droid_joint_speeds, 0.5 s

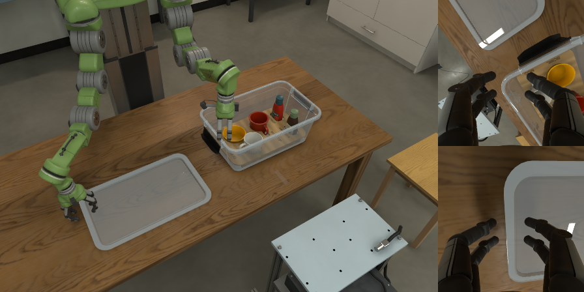R joints 33 28 30 46 57 -137 -69, 540 -466 788, 0 11 -99, 1 99 11, 47, tips 19 -32 146, 18 31 147, -18 31 147, -18 -31 147. L joints -8 30 69 21 67 -151 40, 626 108 988, 8 -7 -99, -84 54 -10, 52, tips 18 34 146, 18 -34 147, -18 -34 147, -18 34 147. Torso joints 621. Base. Camera 1461 -408 1939, -60 35 -72, 51 86 0

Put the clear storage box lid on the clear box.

[0.00, -0.01, 0.05, 0.00, 0.04, -0.05, 0.04, 0.63, 0.000, 0.000, 0.000, 0.000, 0.000, 0.000, 0.000, 0.000, 0.000, 0.000, 0.000, 0.000, -0.30, 0.30, -0.72, 0.19, -0.24, 0.35, -1.10, 0.58, 0.000, 0.000, 0.000, 0.000, 0.000, 0.000, 0.000, 0.000, 0.000, 0.000, 0.000, 0.000, -0.013, 0.000, 0.000, 0.000]
